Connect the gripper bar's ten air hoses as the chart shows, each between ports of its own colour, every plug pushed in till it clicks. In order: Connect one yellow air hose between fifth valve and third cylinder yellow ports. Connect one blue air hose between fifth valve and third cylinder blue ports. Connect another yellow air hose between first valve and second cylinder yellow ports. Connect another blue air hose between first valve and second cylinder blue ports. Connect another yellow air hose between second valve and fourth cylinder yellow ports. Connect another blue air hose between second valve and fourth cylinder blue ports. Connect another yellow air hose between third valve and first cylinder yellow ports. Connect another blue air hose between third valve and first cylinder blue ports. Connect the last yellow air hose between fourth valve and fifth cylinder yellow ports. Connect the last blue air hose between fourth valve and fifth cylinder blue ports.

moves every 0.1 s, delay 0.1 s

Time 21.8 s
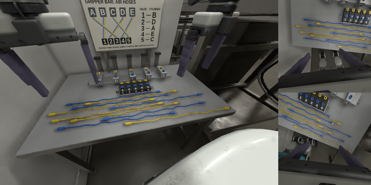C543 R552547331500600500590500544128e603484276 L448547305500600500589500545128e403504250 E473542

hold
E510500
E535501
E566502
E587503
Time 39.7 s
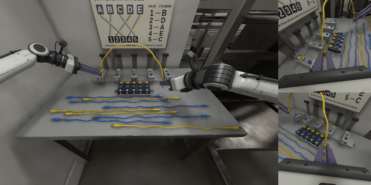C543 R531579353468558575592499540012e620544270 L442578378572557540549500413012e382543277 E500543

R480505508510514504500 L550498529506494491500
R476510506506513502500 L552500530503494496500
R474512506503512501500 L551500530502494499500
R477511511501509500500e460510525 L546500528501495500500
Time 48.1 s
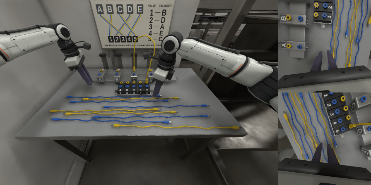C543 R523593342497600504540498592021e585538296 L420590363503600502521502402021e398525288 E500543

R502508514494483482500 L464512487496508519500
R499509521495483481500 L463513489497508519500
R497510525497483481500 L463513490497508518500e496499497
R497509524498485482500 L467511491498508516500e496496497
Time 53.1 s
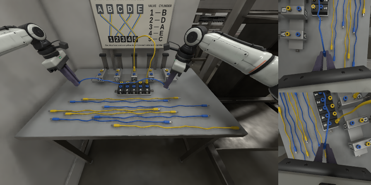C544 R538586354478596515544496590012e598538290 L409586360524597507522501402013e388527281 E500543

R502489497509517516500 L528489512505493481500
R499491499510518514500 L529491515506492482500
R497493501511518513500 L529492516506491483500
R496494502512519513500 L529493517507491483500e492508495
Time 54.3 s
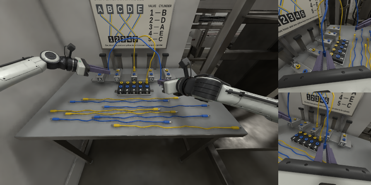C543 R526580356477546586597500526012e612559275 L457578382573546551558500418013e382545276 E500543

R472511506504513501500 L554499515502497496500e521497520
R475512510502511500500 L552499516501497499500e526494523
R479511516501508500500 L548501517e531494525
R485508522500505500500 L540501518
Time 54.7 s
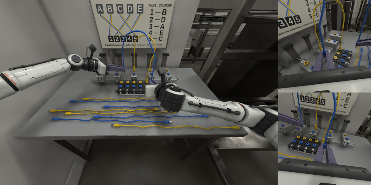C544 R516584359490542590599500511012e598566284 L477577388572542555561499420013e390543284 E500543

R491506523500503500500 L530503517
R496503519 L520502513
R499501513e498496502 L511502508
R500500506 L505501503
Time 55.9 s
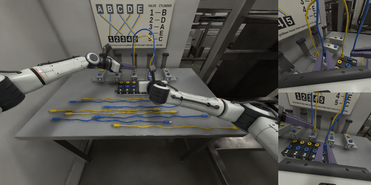C544 R512587369494542591600500507012e588567289 L490579395572542555561500421013e404544293 E500543

hold
hold
hold
hold
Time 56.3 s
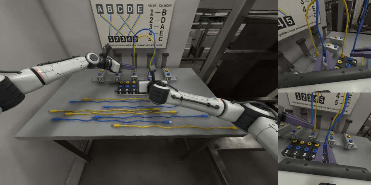C544 R512587369494542591600500507012e588567289 L490579395572542555561500421013e404544293 E500543

hold
hold
R500503500 L500503501
R500507500 L500507502
R500509500 L501509501
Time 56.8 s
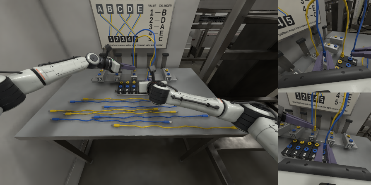C543 R512588369494542591600500507012e588568289 L490580395572543555561500421013e404545293 E500543

R500509500 L501509501
R500509500 L500509501
R500509500 L500509500
R500509500 L500509500
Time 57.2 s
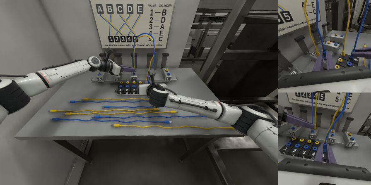C544 R512592369494541591600500506012e588570288 L490583395572542555561500420013e405547293 E500543

R500512500 L500511501
R500514500 L500514501
R500515499 L500515500
R500516500 L500517501
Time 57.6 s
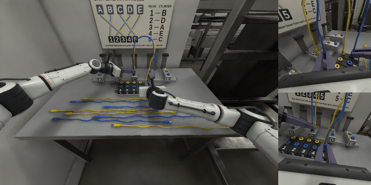C543 R512594370494540592600500506012e588572288 L490586396572541555561500421013e405550294 E500543

R500517500 L500518501
R500515500
R500513500
R500510500e501496502 L500510501
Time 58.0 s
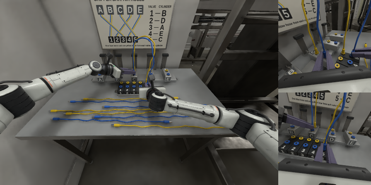C543 R512595370494539592600500506012e588573287 L490587396573540556561500421013e405552294 E500543

R500506500 L500506501
R500501500 L500502501
R500498500 L500498501e500489501
R500497499 L500497500e499491500
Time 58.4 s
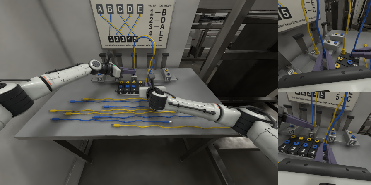C544 R512595370494542591600500507012e588571287 L490587395572542555561499420013e405549293 E500543

hold
L499497500
hold
hold
R500499499 L500499499
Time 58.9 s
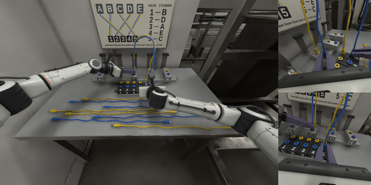C544 R512595369494542590600500507012e588571287 L490587395572543555561499420013e405549293 E500543

hold
L500499499500500500500
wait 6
R500499500500500500514 L500499499500500500515
R500499500500500500509 L500499499500500500509
hold
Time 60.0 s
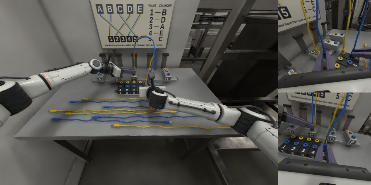C544 R512595369494542590600500507012e588571287 L490587395572543555561500421013e405549293 E500543

hold
hold
R500501499
hold
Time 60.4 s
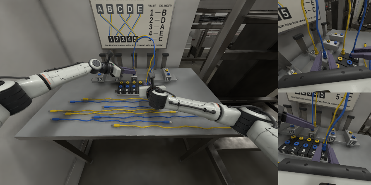C544 R512595370494542591600500507021e588571287 L490587395572543555561500421022e405548293 E500543

hold
hold
R501498495 L495498498
R501495488 L490495494501500500500
R501492480499498500500 L483492487501500501500
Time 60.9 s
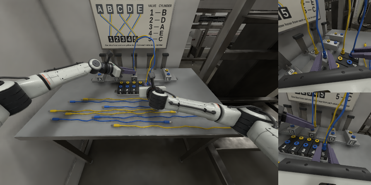C544 R512594368494542591600500507021e589571287 L489586394572543555561500421022e402548292 E500543

R502492475497497499500 L477493480499501502500
R504493473494493497500 L472493475497503505500
R505494473491489496500e522482495 L469495471495505509500
R506496477487486495500 L470497468492507512500
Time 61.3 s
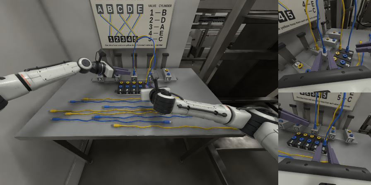C544 R513591358489546588599499513021e594569285 L480583386571546553559501420022e393544287 E500543

R505499481484483494500 L471499467491508515500
R506499483483481494500 L470500467490509516500e492474492
R506499483483480494500 L470501467489509517500e495473492
R507499483483481493500 L471501468490508517500
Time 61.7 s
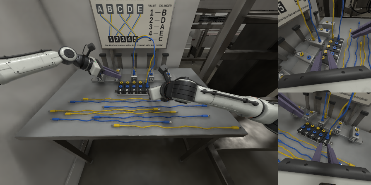C544 R516590348472568568591496541021e607556281 L465582370563569537548502413022e385531280 E500543

R508500483484482492500 L470503468491508518500
R509501483485483490500 L470506469491508518500
R510503482485483487500 L470507470491508519500
R510503482485483485500 L470508471492507520500
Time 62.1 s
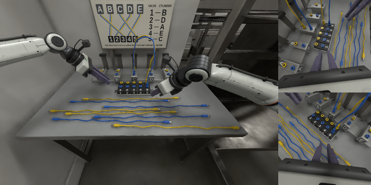C543 R520590341468584544578497562021e609550281 L453584358548585522539502408022e384526278 E500543

R511503483486484484500 L470509471493507519500
R512503483486484484500 L470510471493507519500e502486497
R512504483487484484500 L470509473493507520500
R513505486489484483500 L471509474494507520500
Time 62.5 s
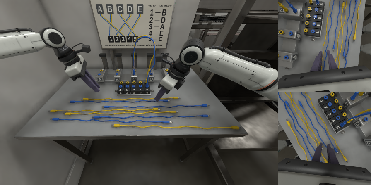C544 R525592333483597514556497583021e600543289 L438588344520598508527502404022e385519276 E500543

R513505489491484482500 L471510475495507519500
R512506491492483482500e477486512 L471511478496508519500e501497500
R512507493494483482500e478479510 L472512480497508518500e502493499
R513508495496483481500e476475509 L473512480497507518500
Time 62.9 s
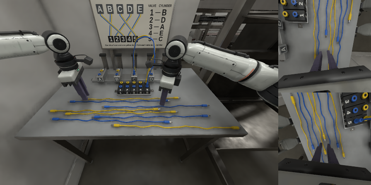C544 R531594328508600499532498595021e590536294 L425593333491600501515502401022e385516274 E500543

R513508496496483481500e477477507 L473511481497507518500
R511507497496485483500e477477505 L476510483498507516500
R509506497497487486500e479477503 L480509486498506514500
R507504497498490490500e486483501 L485506489498504510500
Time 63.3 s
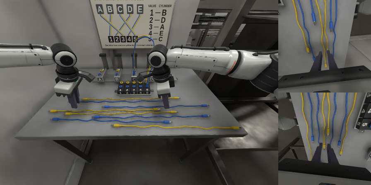C544 R536598326533595498510498600021e582528296 L415597326468595500505502400022e385515274 E500543

R504503498499494494500e490491501 L491504493499503506500
L496502497
L499500499500500501500
L500500500
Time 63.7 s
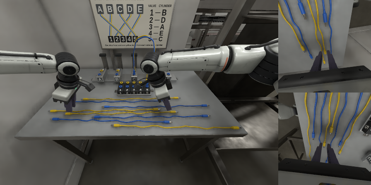C544 R538599325543590500499500600021e577524297 L410599323459591501500501400022e385515274 E500543

hold
hold
hold
R504504500 L497504499
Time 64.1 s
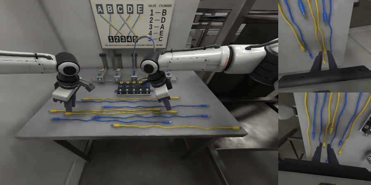C544 R538599325542591500500500600021e577524297 L410599323458591500500501400022e385515275 E500543

R508508500499499500500 L492508499
R512513500 L488512499499499500500e492513497
R514516501500499500500 L486515499e490519497
R513515501 L486516498
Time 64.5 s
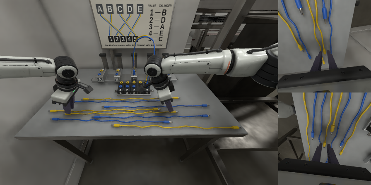C543 R542603325542591500499501600021e580525296 L406603323458591499501500400022e383517274 E500543

R510513500 L489513499500499501500
R507511500 L493510500
R504507500 L497507500500500500500
R502503500 L499504497
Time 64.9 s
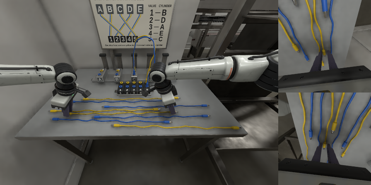C544 R546609325542591500498500600021e584529295 L402609322458591498502499400022e381522273 E500543

R500502500 L500502495
R500503500 L500503497
R500505500 L500504499
L500503500
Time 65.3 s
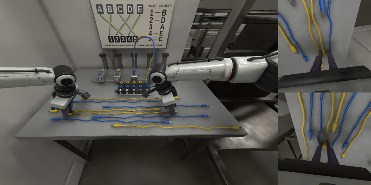C543 R546610325542591500498500600021e584529296 L402610321458591499502499400022e380523272 E500543

L500501500
hold
R500500501500500500486 L500500500500500500486
hold
hold
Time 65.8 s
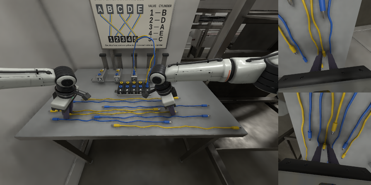C544 R546611326542591500498500600014e583530296 L402611321458591499502499400015e380523272 E500543

hold
hold
hold
R499495500500500502500 L500495501500500498500
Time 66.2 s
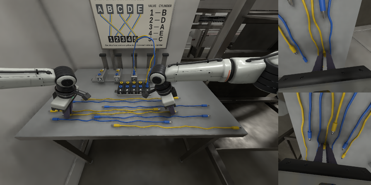C544 R546611326542591500498500600012e583530296 L402611321458591499502499400013e380523272 E500543

R499489501500500504500 L501489502501500496500
R498483502501502508500 L501483504501499492500
R495479504502505511500 L501479508501498489500
R492477505503508515500 L501477514502496485500
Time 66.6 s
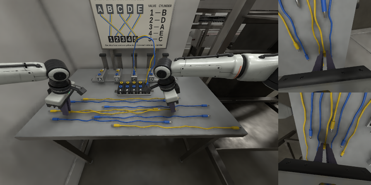C544 R545605326534594501501499600012e587528294 L402605322466594499503500400013e378523269 E500543

R490477506504511517500e524493487 L501477518503494483500
R487479507505514519500e522494487 L501478521503493481500
R485480507505516520500 L501481523504492481500
R486482507505516520500 L501482524504492481500
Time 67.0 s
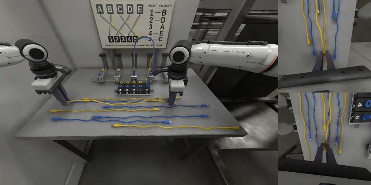C544 R539594330504600505523495597012e600525287 L403594332496600502514502401013e373523263 E500543

R486482507505516520500 L502482524504492480500
R485483508506516519500 L502482524504492480500e499502499
R484483509506516519500 L503484525504492481500e501502502
R482485512508516518500 L505486527505491481500e501505503
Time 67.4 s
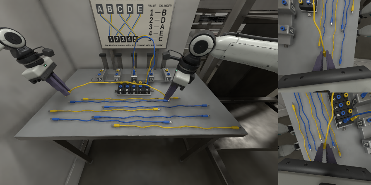C543 R533586333478596516548497588012e610527280 L404586343526596509527501404013e373524263 E500543

R480488515510517517500 L507488529506491482500
R478490517512517516500 L509490531508491482500
R477492520513517515500 L512491532508490482500
R476493521513517514500 L513492533509490483500
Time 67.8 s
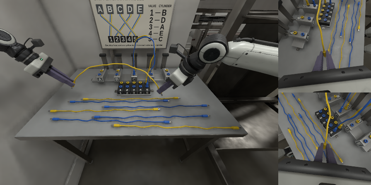C544 R524582340464586537568497574012e613529277 L407582355547586521539501408013e374527265 E500543

R475493520514517513500 L515493534509490483500
R473495519516517513500 L519495533510491482500
R470496518517516512500 L522496533511491482500e500514502
R467498517517515510500 L525497534511491483500e501517502
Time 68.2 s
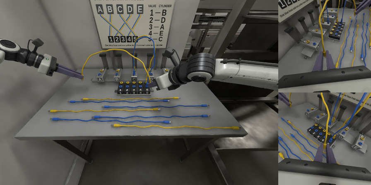C543 R513580349462567564585498553012e611533280 L415579370564566540552501415013e375534268 E500543

R464499515517515509500 L529498533511491485500
R459502512514514507500e449523530 L534498533509492488500e508524509
R455505510510513505500e439520528 L539498533506494492500e515525518
R452508508506512503500e432518523 L543499533504495495500e520514522
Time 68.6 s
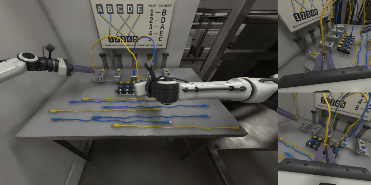C543 R493580355473545585595499531012e586545295 L431578386569545557563500422013e379545273 E500543

R451512507503510501500e431515516 L545499532502496498500e525504525
R457511511501508500500e440511508 L541498528501497500500
R466509519500506500500e453505503 L535499525500497500500
R477507529500503500500 L528501521
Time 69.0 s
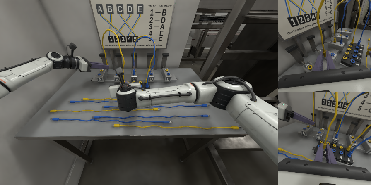C544 R475584359483542589598500519012e564550299 L447577398568542560566500425013e388546282 E500543

R486505536500501500500 L522502518
R492503536 L517501515
R495502532 L513502511
R498501523e493497500 L509502508
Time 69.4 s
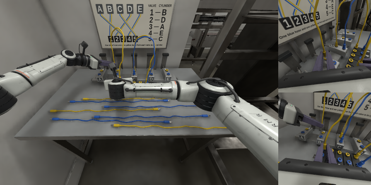C544 R469586374485542589599500517012e553551299 L456578405567542561567500426013e398546290 E500543

R499501515 L506501505
R500500507 L503500502
R501500502
hold
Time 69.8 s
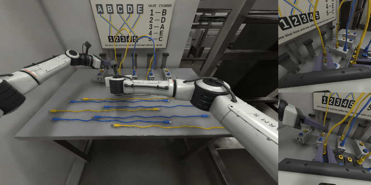C544 R468587379484542589598500517012e551550299 L459579407567542561567500426013e402547292 E500543

R501500501
hold
hold
hold
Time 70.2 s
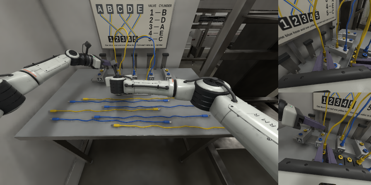C544 R468587379484542589598500517012e551550299 L459579407567542561567500426013e402547292 E500543

hold
hold
hold
hold
hold
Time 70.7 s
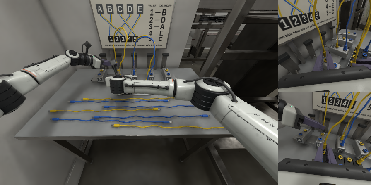C544 R468587380484542589599500517012e551550299 L459578407567542561567500426013e402547292 E500543

hold
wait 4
R500503500 L500503501
R500507501 L501507501
R500510501 L501510501
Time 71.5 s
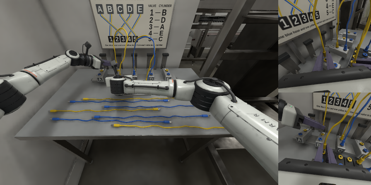C543 R468588380484542589599500517012e551551299 L459580407567542561567500426013e403547292 E500543

R500511501 L501510502
R500510501 L501509501
R500508500 L500509500
R499509500 L499509500
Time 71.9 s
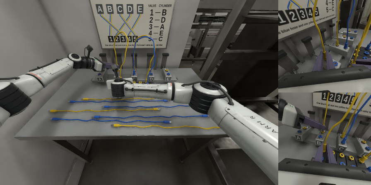C544 R468592380484542589599500517012e550553299 L459584408567542561567500426013e404549292 E500543

R500512499 L500511500
R500514500 L500515500
R500515500 L500516500
R500516500 L500517500
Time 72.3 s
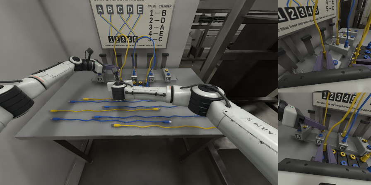C543 R468595381484540590599500517012e549556299 L459586409567540562568500426013e405553293 E500543

R500518500e499503499 L500518500
Re498500500
R500513500
R500510500 L500510501
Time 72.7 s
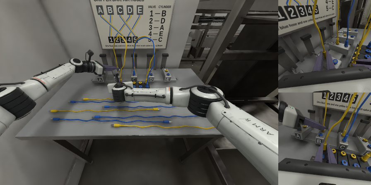C543 R468596381484539591599500517012e549556299 L459587409567540562568500426013e405553293 E500543

R500506500 L500506501
R500501500497500499500 L500502500
R500498500 L500498500
R500497500
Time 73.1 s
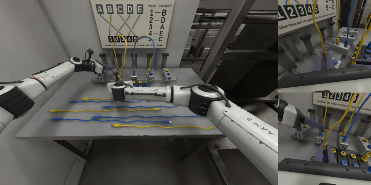C544 R468595380484542589598500517012e550555298 L459587408567542561567500426013e405552292 E500543

hold
hold
hold
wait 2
R500499499500500500500
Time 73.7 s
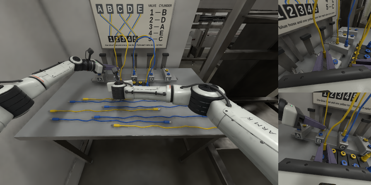C544 R468595380485543589598500517012e550555298 L459587408567542561567500426013e405552292 E500543

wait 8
R500499499500500500514 L499498500501500500515
R500499499500500500509 L499498500501500500509
hold
hold
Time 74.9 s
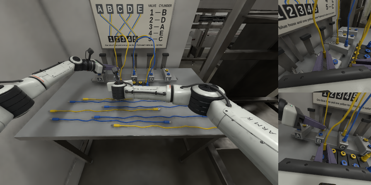C544 R468595380484543589598500517012e550555298 L459587408567542561567500426019e405551292 E500543

hold
L501502499
hold
hold
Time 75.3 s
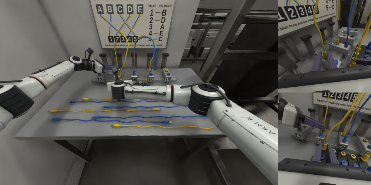C544 R468595380484543589598500517021e550555298 L459586408567542561567500426022e405552292 E500543

hold
hold
R501499495 L498500498
R502496489501500500500 L495499495
R504494479 L491497492
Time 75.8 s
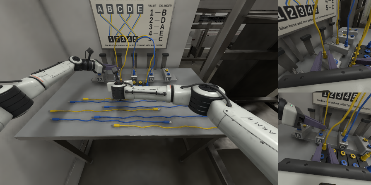C544 R468595379485543589598500517021e550555298 L459586407567542561567500426022e404552292 E500543

R506494470 L488495488
R507493465e514498501 L484494485499501501500
R509493463498499499500e515493502 L482494482498502502500
R512494467494496497500 L482495479496503505500
